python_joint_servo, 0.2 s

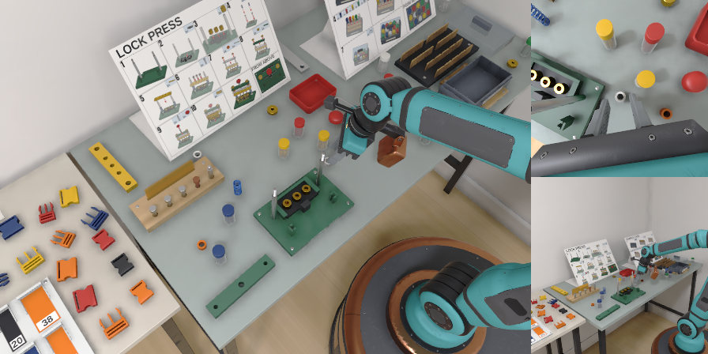R joints 23 -21 134 17 51 132, 467 -115 50, 35 10 -93, 29 -96 0, 35. Camera 304 525 949, 26 -47 -84, -88 -48 0
arm.servo_j([0.399, -0.360, 2.333, 0.298, 0.898, 2.296])
arm.gripper.move(0.035)

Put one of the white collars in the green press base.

arm.servo_j([0.398, -0.350, 2.357, 0.306, 0.866, 2.284])
